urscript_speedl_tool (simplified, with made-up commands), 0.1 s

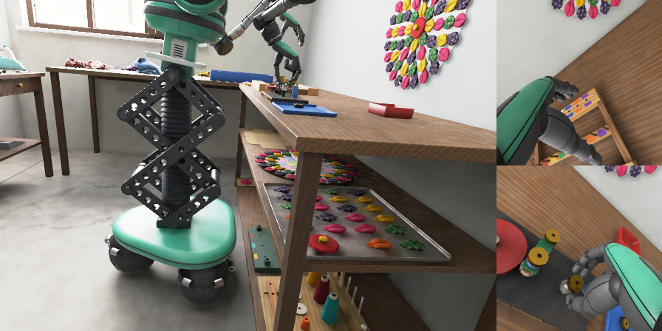R 145 30 1183, 0 100 0, 100 0 9, 33, tips 15 23 124, 24 71 125, 7 71 125, -10 41 60, -22 40 54. L 198 -135 1587, 0 100 0, -100 0 -10, 96, tips 15 12 123, 21 -106 124, 4 -106 125, -13 -107 122, -28 -104 102. Base. Camera 916, 3 31 95, 100 -9 0

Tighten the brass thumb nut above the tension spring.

right: speedl(in_tool([0.045, 0.065, 0.002, 0.00, 0.00, 0.00]), a=5)
right: rq_move(166)
right: set_thumb([0.000, 0.000, 0.000])
right: set_index([0.000, 0.000, 0.000])
right: set_middle([0.000, 0.000, 0.000])
right: set_ring([0.000, 0.000, 0.000])
right: set_little([0.003, -0.009, 0.009])
left: speedl(in_tool([0.000, 0.000, 0.000, 0.00, 0.00, 0.00]), a=5)
left: rq_move(0)
left: set_thumb([0.000, 0.000, 0.000])
left: set_index([0.000, 0.000, 0.000])
left: set_middle([0.000, 0.000, 0.000])
left: set_ring([0.000, 0.000, 0.000])
left: set_little([0.000, 0.000, 0.000])
set_base([0.000, 0.000, 0.00])
